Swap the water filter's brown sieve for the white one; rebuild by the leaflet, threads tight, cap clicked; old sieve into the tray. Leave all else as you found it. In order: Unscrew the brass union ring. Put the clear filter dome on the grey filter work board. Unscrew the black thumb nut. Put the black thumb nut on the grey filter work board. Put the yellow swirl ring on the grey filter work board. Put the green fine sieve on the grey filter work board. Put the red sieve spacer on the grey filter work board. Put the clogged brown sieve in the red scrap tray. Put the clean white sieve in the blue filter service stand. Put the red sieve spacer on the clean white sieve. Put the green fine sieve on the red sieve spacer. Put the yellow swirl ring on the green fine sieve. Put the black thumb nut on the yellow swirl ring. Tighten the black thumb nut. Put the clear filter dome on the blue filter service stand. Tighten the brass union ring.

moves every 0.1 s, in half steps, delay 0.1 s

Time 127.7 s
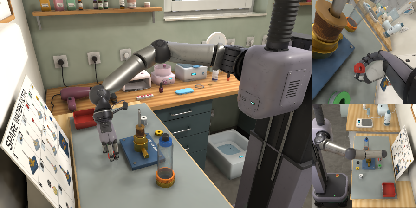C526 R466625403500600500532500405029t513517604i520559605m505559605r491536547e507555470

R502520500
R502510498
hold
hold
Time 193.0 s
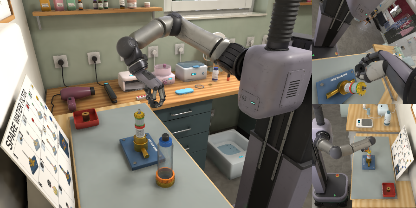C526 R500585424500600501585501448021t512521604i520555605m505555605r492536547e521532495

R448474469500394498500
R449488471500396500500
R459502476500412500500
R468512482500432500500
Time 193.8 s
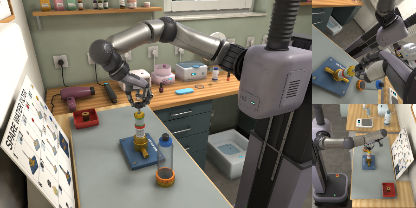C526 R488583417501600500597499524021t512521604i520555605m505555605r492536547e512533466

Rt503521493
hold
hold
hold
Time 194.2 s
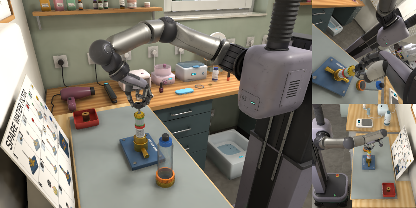C526 R488583417500600500597500525021t513522604i520555605m505555605r492536547e512533465

hold
R504498499
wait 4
R504500499i498489496
R504502499
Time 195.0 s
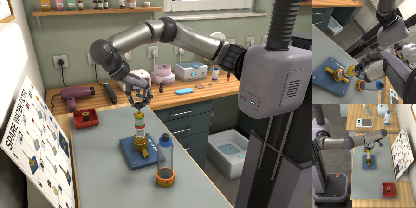C526 R488583417500600500597500524021t513522604i520555605m505555605r492536547e512533465

R504506499
R504510499
R504512499
R502512500
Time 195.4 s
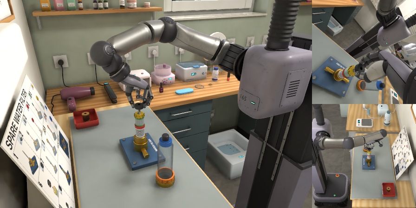C526 R489585417500600500597500524021t513522604i520555605m505555605r492536547e512533466

R502512500
R502512498
R502510498
R502510498
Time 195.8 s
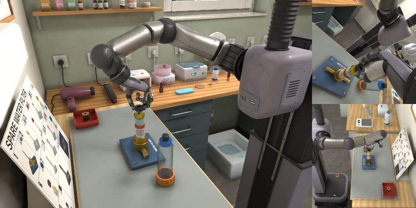C526 R489587418500600500597500524021t513522604i520555605m505555605r492536547e511534466

R504508499
R504506499
hold
R502502498
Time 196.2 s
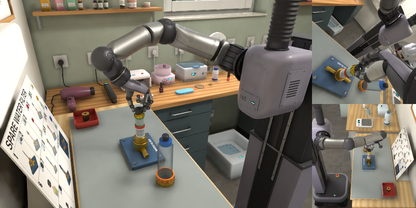C526 R489588417500600500597500524021t513521604i520555605m505555605r492536547e511535466

hold
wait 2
Re495518507
Re490530511
Re488542517
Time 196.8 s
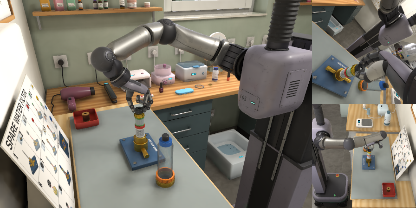C526 R489588417500600500597500524021t513521604i520555605m505555605r492536547e511535466

Re488544515
R504500499500506500500t501521494i498489497m500491497
R502500498500518500500
R502500498500536500500
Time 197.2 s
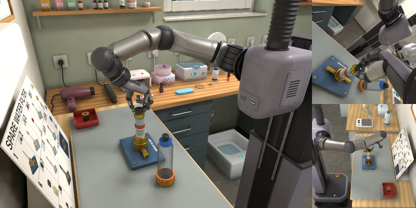C526 R489588417500600500597500524021t513521604i520555605m505555605r492536547e509541468

R502500498500560500500
R503500496500586500500
R503500496500614500500
R501500496500636500500
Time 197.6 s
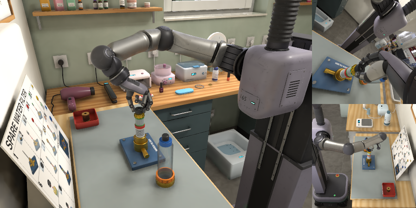C526 R489588418500600500600500499021t512521605i520555605m505555605r492536547e509542472

R501500496500648500500e537502616
R498500498500654500500
R498500498498654500500
R498500498498656500500
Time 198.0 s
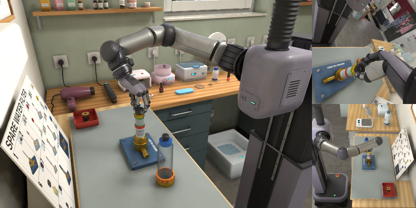C526 R489588417499600501574502433021t512521605i520555605m505555605r492536547e514541488

R498500498496656499500
R498500500496652499500e560476568
R498500500496642499500
R498500500496636501500
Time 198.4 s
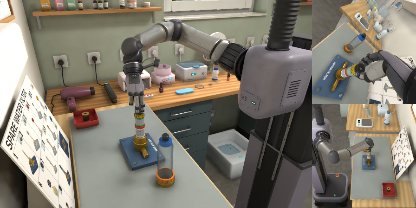C526 R489588417500600502492502400021t512522604i520555605m505556605r492536547e525537504

R498500500496630501500e529442498
R498500500498630502500
R498500500498634502500
R498500502500642502500t503521493i498488496m500490496e494422421
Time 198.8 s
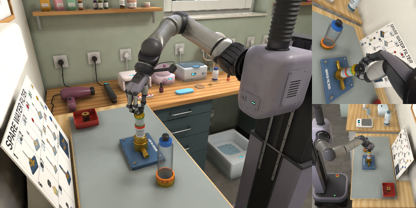C526 R489588417501600501437502423021t512522605i520555605m505556605r492536547e529531504

R500500502499648504500
R500500502499654504500
R500500502501654504500
R502500502501656504500
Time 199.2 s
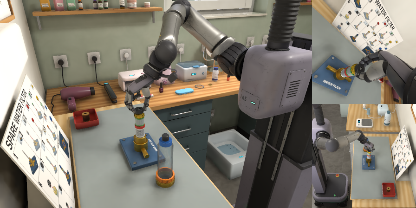C526 R488588418502600500401502487021t513522605i520555605m506555605r492536547e528519491

R502500502502654502500
R502500502502654502500e485490369
R504500503502654502500
R504500501502654500500
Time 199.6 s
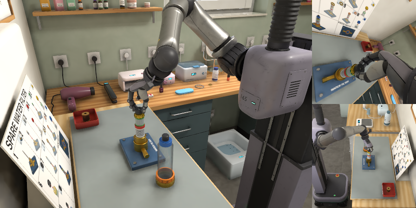C526 R488588418501600499423501564021t513521605i520554605m506555605r492536547e526512469

R504502501502654500500e496512397
R506502501502654498500e512506393
R504500499502640500500e524500396
R504500499500618500500i498490497m499493497e526500411
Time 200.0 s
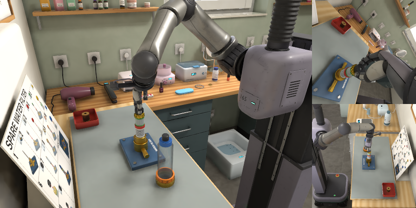C526 R489589418500600500493500600021t513520605i520554605m506554605r492536547e525513453

R502498498500582502500
R502498498498548502500
hold
hold
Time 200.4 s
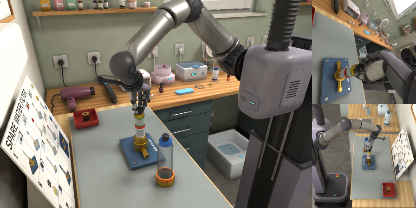C526 R489589418500600500544500590021t513521605i520554605m505555605r492536547e528514442

R502500500500502500500
hold
Rt503520494i498491497e505498493
R502500498500498500500t501509498i499496499m500497499
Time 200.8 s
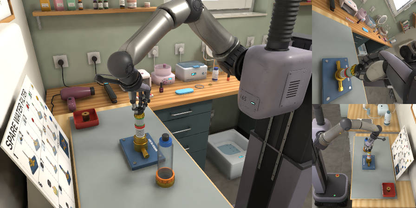C526 R489589418500600500547500588021t513521604i520554605m505555605r492536547e528514441

R504500499500492500500t500499500i500501500m500501500
R504500499500474500500t500498500i500502500m500502500e515488490
R502500500500452500500t500497500i500503500m500503500
R502500500500418500500t500497500i500504500m500504500
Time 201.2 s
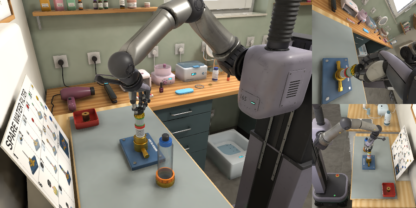C526 R489589418500600500544500590025t513519605i520556605m505556605r492536547e529513440

R502498500500386500500t500492500i500509500m500509500r500499503e540458519
R502496500500364500500t500494500i500508500r500498505
R502496498500352500500t500496500r500498506e545448556
R502496498500346500500r500499505
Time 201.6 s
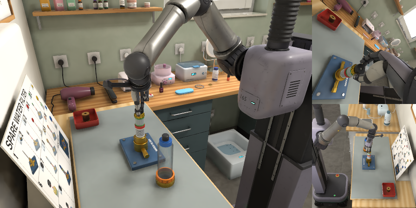C526 R489589418500600500495500600038t513513605i520564605m505564605r492535549e534507442

R503498496500344500500i500501500r500500504e536456592
R503498496500342500500
R504498497500344500500t500501500e520480624
R504498499500344500500
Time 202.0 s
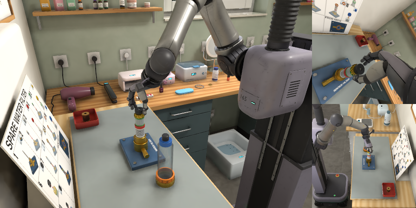C526 R488589418500600500424500564042t513512605i520566605m505566605r492534555e540500454

R506498497498344500500
R504498497498350502500e491534648
R504498497498360502500
R503498496500372502500e463582640
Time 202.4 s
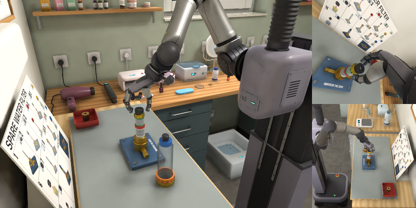C526 R489588418501600500401501488041t513512605i520566605m505566605r492534555e541501475

R500498498500378502500e447620644
R498498498500382502500e440644631
R498500502498382502500
R498498502498380502500
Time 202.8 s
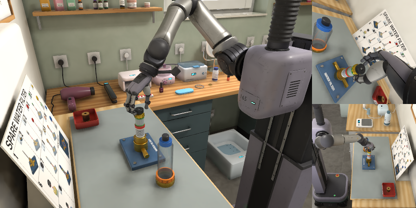C526 R489588417501600501430501429041t513513605i520566605m505566605r492534555e534516496

R500498502498376502500
R500498500498366502500
R500498498498356500500
R500496498496346499500
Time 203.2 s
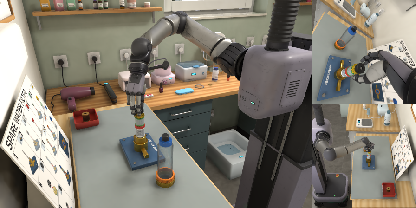C526 R489589418501600502486502401041t513513605i520566605m505566605r492534555e527533503

R503496494496342499500
R503496494494342497500e435524395
R505498495496342497500
R504498497498342498500
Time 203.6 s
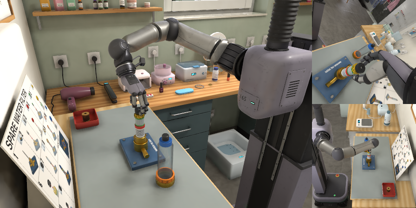C526 R488588418499600502562502421041t513513605i520566605m505566605r492534555e517537491

R504498497498344498500
R503498496500362498500
R502498498500386498500e489492416
R502498498502424500500
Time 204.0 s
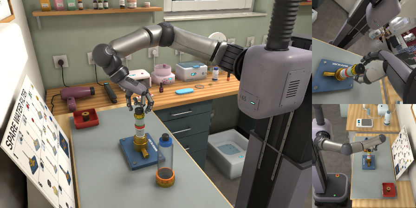C526 R488588418500600500600500491041t513513605i520566605m505566605r492534555e510539474

hold
hold
hold
R502498500500498500500
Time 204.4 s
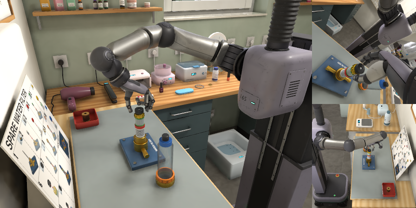C526 R488588417500600500597500523041t513513605i520566605m505566605r492534555e510538467

hold
hold
R504498499500502500500t500503500i500497500m500497500
R504498499500504502500t500512500i500488500m500489500
R504498499500510502500t500512500i500488500m500489500
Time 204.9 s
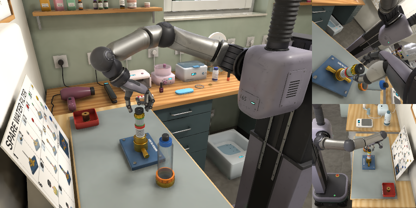C526 R488588418500600500597500524040t513513605i520566605m505565605r492534555e510538467

R502498498500516500500t500509500i500492500
R502500498500534500500t500506498i499498499m500498499
R500500498500554500500t501514496i499495498m500495498r500500498
R502500498500588500500t502521493i498492497m499491496
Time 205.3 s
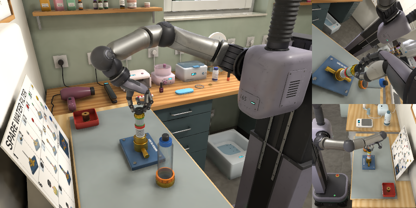C526 R488588418500600500599500516024t512521605i520556606m505557605r492534555e510538468

R502498498500618500500r500500497
R502498498500640500500t503520493i499489497m499489496
R502498498500652500500r500500498
R502498498500656500500t503519494r500500498
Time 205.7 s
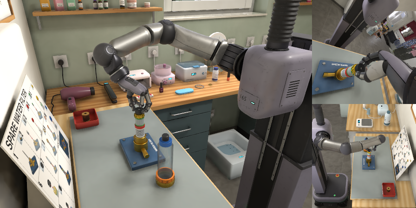C526 R488589418499600501589501455021t512523604i520556605m505557605r492534552e514536483

R502498498498656500500r500500498
R502498498498656500500e568478600
R502498498496656499500r500500498
R502498498496652499500
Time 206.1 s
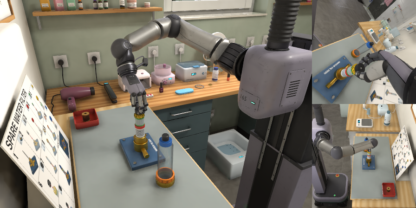C526 R488589418500600502527502404021t512523604i521556605m505557605r492534550e524532499

R503498496496646501500
R503498496498634502500r500501498
R503498496498624502500
R500498498498616500500e608332323
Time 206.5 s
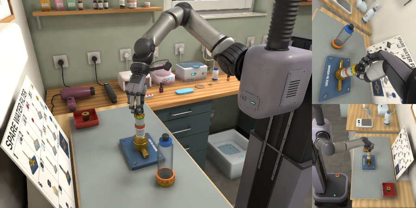C526 R489589417500600502461502408021t512522604i521555605m504556604r492534549e532520498

R500498500498614502500e617360283
R500498502498616502500t504521493i498491498r500501499e617404273
R500498502500624502500
R500498502500634502500
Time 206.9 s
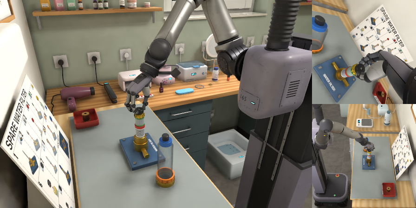C526 R489589417501600500415501447021t512522604i521555605m504556605r492535547e548496470

R498498500500646502500e557506344
R500500500500652502500e512520391
R500500500500656502500e471528428
R500500500500656500500e440536452
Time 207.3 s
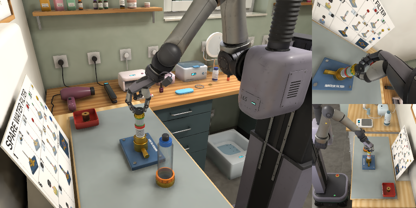C526 R489588417501600500402501518021t513522604i521555605m504556605r492536547e559495444

R500500500502656500500e425544458
R502500500502656498500e414552466
R502500500502656498500
R502500500500656498500e420562467
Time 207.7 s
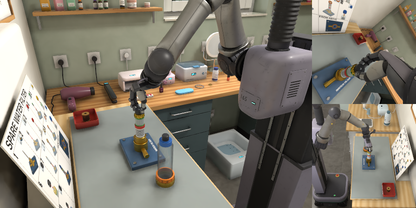C526 R488588417499600499446500584021t512522604i520555605m504556605r492536547e550500436

R502498500500648498500
R502498500500628498500
R502498500500598498500
R502498498500562498500
